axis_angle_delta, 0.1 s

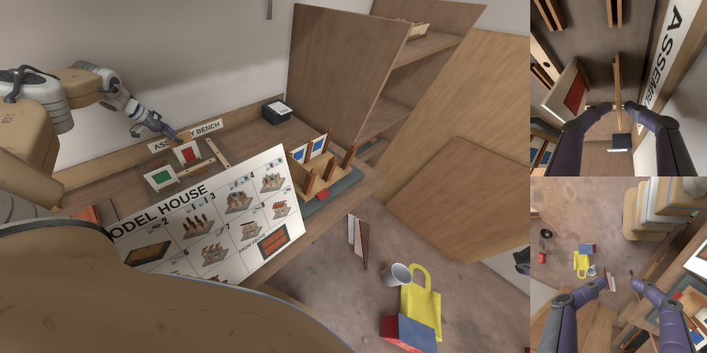R 293 -294 288, -1 0 -100, 1 100 0, 34, tips 0 -25 146, 0 25 147. L 470 605 93, 43 -25 -87, 50 87 0, 16, tips 0 16 146, 0 -16 147. Base. Head 25 50. Camera 88 34 551, 58 27 -77, 42 -91 0

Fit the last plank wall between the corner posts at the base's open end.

right position: 0.0 0.0 0.0; rotation: 0.99 0.13 0.02 0.1; gripper: 3.4; thumb: 0.0 0.0 0.0; index: 0.0 0.0 0.0
left position: 0.1 0.0 0.0; gripper: 0.7; thumb: 0.0 -0.5 0.0; index: 0.0 0.6 0.0
base: 0.0 0.0 0.0
head: -0.2 0.0
